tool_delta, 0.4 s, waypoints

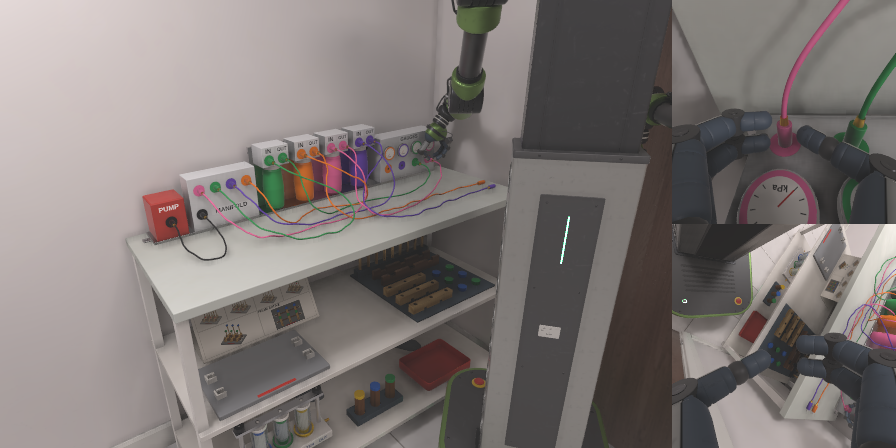R 675 441 1225, -64 77 6, -76 -64 12, 22, tips 0 -20 129, 12 19 131, -12 19 130. L 359 529 1810, -4 97 22, -90 6 -43, 21, tips 0 20 130, 12 -19 131, -12 -19 130. Base. Camera 591, -1 40 92, 100 4 0

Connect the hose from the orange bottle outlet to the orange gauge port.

R501500500500500500499t500500500i500500500m500501500 L526488477506501530499t500501500i500501500m500500500 B500500500
